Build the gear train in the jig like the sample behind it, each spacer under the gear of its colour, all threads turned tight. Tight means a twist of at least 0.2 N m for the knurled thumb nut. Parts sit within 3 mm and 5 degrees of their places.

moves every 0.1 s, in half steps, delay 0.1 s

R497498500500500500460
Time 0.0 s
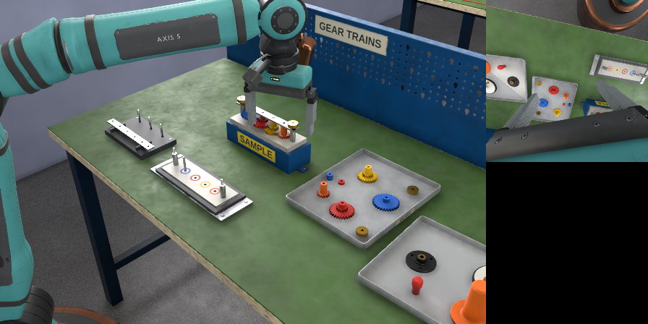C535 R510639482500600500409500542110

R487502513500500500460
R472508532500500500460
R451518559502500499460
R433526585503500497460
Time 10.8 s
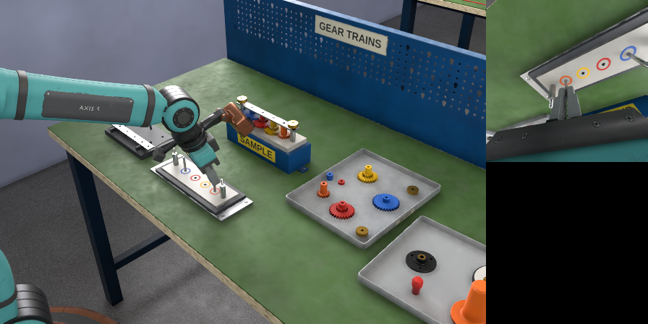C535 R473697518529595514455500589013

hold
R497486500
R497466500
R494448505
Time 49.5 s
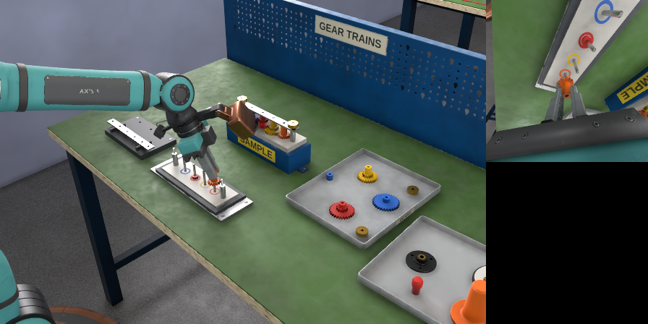C535 R473691517535594495514500599015

R497514500
R499514498
R499514498
R499514498
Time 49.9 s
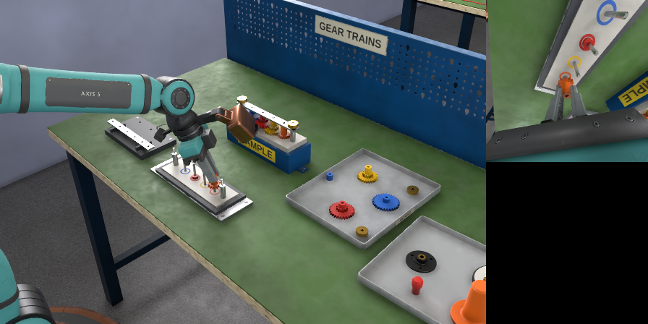C535 R473694517535594495514500599015

R499514498
R499514498
R499514498
R499514498
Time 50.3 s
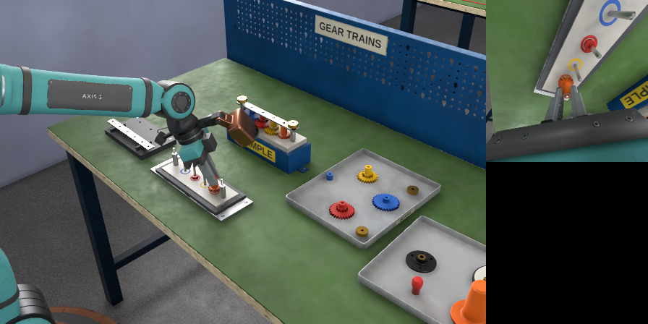C535 R473696517535594495514500599015

R499512498
hold
hold
hold
R499498498
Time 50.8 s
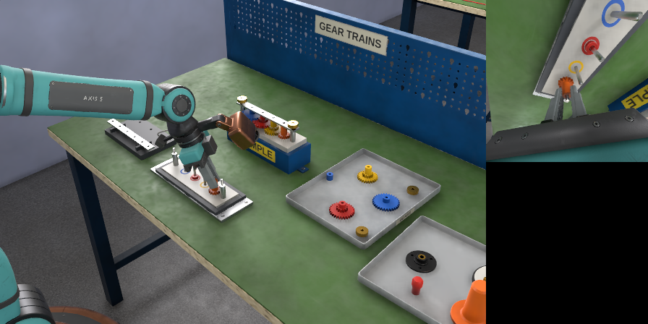C535 R473698517535594495514500599015

hold
hold
hold
R499498498500500500510
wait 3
R499490498
R497470500
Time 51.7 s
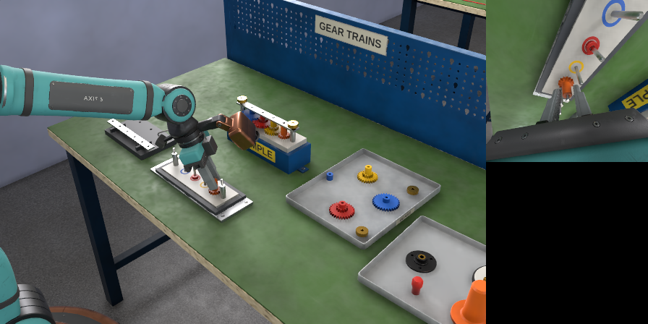C535 R473698517535594495514500599025

R500450500
R508438501
R524438504500504503500
R553444508502508506500
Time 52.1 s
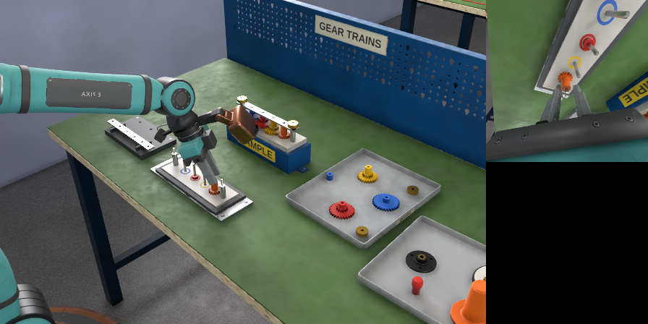C535 R473693517535594495514500599025

R584454513502516512504
R612466519503522513500
R630476522504528517500
R640486524505530519500
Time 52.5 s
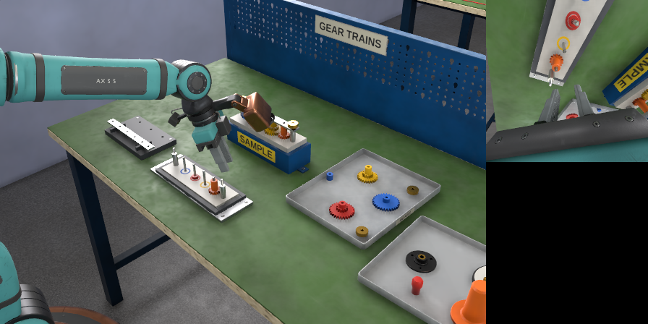C535 R483685519530595494520499598029

R643492524507532520500
R644498526507532520500
R644500526508532519500
R642504527508532519500
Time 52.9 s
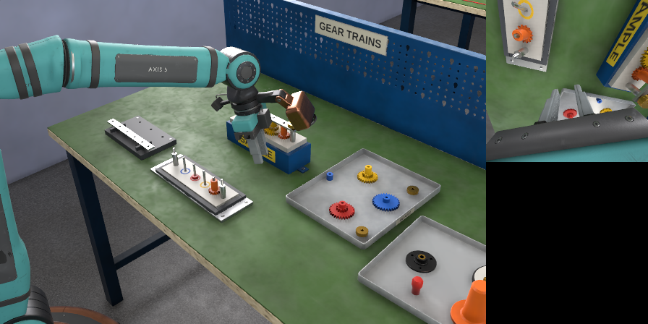C535 R504684523519598493536500593029

R644508526510532518500
R642516527510532518500
R635526525511532517500
R620540522509528514500
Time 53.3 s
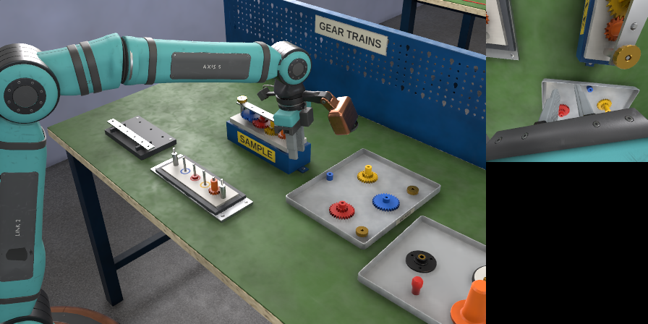C535 R526685527508600496551500586029

R598554520509522511500
R568566513505514506500
R542574509
R518576503501504502500
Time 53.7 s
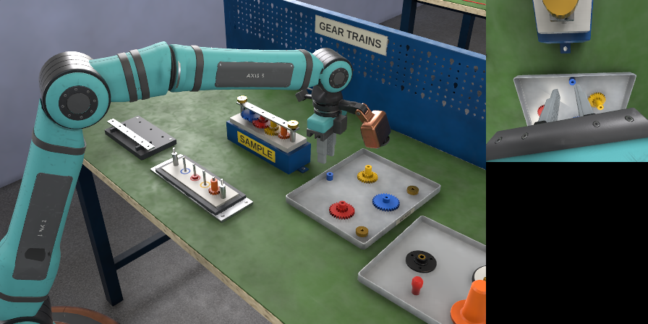C535 R543692530501600499561500579029

R506570501
R500558500
R500540500
R499524498
